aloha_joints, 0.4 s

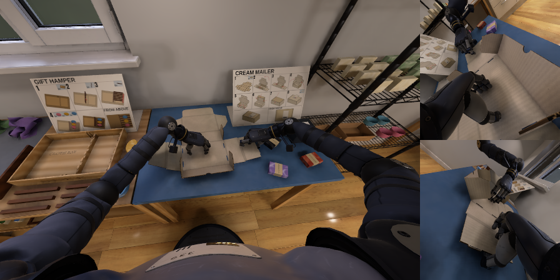R joints 47 53 -66 75 126 -57 -93, 526 -238 10, 10 27 -96, 7 96 28, 29, tips 16 16 107, 16 77 108, 6 43 74, -10 40 66, -22 39 60. L joints 39 18 -45 84 66 -76 -47, 511 19 17, 0 0 -100, -5 100 0, 60, tips 15 -9 124, 21 -84 125, 4 -85 125, -12 -85 121, -27 -87 110. Torso joints 665. Base. Head -5 52. Camera 125 -7 610, 61 -5 -79, -9 -100 0
[0.675, 0.318, -0.784, 1.474, 1.147, -1.321, -0.827, 0.63, 0.015, -0.009, 0.124, 0.021, -0.084, 0.125, 0.004, -0.085, 0.125, -0.012, -0.085, 0.121, -0.027, -0.087, 0.110, 0.817, 0.923, -1.144, 1.316, 2.194, -0.993, -1.625, 0.31, 0.016, 0.016, 0.107, 0.016, 0.077, 0.108, 0.006, 0.043, 0.074, -0.010, 0.040, 0.066, -0.022, 0.039, 0.060, 0.665, 0.000, 0.000, 0.000, -0.088, 0.909]

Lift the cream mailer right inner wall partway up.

[0.662, 0.303, -0.794, 1.405, 1.144, -1.285, -0.881, 0.63, 0.015, -0.009, 0.125, 0.021, -0.084, 0.126, 0.004, -0.085, 0.125, -0.012, -0.085, 0.121, -0.027, -0.087, 0.110, 0.823, 0.912, -1.145, 1.297, 2.194, -1.003, -1.627, 0.31, 0.016, 0.016, 0.107, 0.016, 0.077, 0.108, 0.006, 0.043, 0.074, -0.010, 0.040, 0.066, -0.021, 0.039, 0.060, 0.665, 0.000, 0.000, 0.000, -0.087, 0.909]
